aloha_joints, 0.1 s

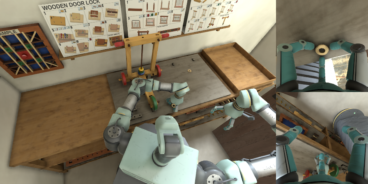R joints 116 61 -104 114 -112 114 60, 425 -321 989, 1 0 -100, -71 70 0, 118, tips 0 -67 147, 58 33 147, -58 33 147. L joints 80 8 -87 85 -136 111 1, 496 -31 821, 0 0 -100, 76 -65 0, 46, tips 0 31 133, 27 -15 133, -27 -15 133. Torso joints 295. Base. Camera -96 54 1780, 53 19 -83, 36 -93 2
[1.401, 0.131, -1.513, 1.484, -2.374, 1.939, 0.010, 0.32, 0.000, 0.031, 0.133, 0.027, -0.015, 0.133, -0.027, -0.015, 0.133, 2.030, 1.060, -1.811, 1.992, -1.963, 1.984, 1.042, 0.83, 0.000, -0.067, 0.147, 0.058, 0.033, 0.147, -0.058, 0.033, 0.147, 0.295, 0.000, 0.000, 0.000]

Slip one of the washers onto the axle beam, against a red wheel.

[1.399, 0.130, -1.515, 1.481, -2.374, 1.937, 0.009, 0.33, 0.000, 0.031, 0.133, 0.027, -0.016, 0.133, -0.027, -0.016, 0.133, 2.030, 1.060, -1.811, 1.992, -1.963, 1.984, 1.042, 0.83, 0.000, -0.066, 0.147, 0.059, 0.033, 0.147, -0.059, 0.033, 0.147, 0.295, 0.000, 0.000, 0.000]
